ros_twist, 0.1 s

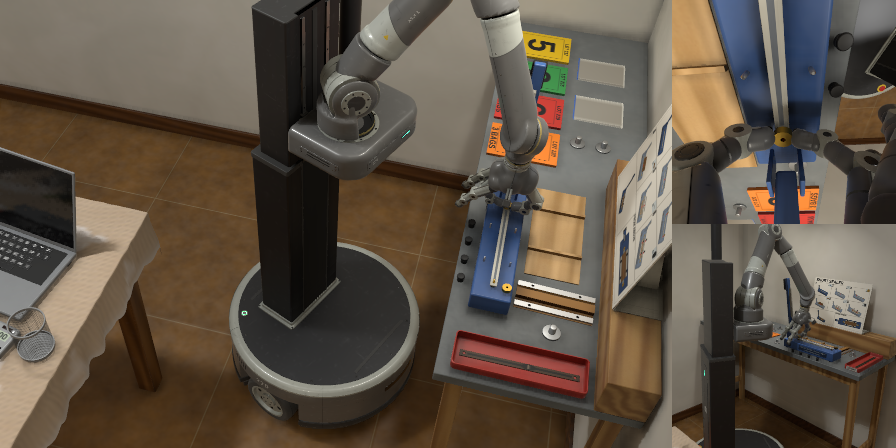R 434 160 71, -5 16 -99, -96 -28 0, 16, tips 0 -22 157, 30 110 167, 0 17 159, -30 111 168. Base. Camera 921 -1196 1495, -40 54 -74, 79 61 2

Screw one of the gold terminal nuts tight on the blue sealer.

twist: {linear: {x: 0.014, y: 0.008, z: -0.010}, angular: {x: -0.01, y: -0.01, z: -1.84}}
gripper: {position: 0.001}
thumb: {thumb_x: 0.000, thumb_y: -0.015, thumb_z: 0.008}
index: {index_x: 0.000, index_y: 0.000, index_z: 0.000}
middle: {middle_x: 0.000, middle_y: 0.024, middle_z: 0.020}
ring: {ring_x: 0.000, ring_y: 0.000, ring_z: 0.000}
cmd_vel: {linear: {x: 0.000, y: 0.000}, angular: {z: 0.00}}
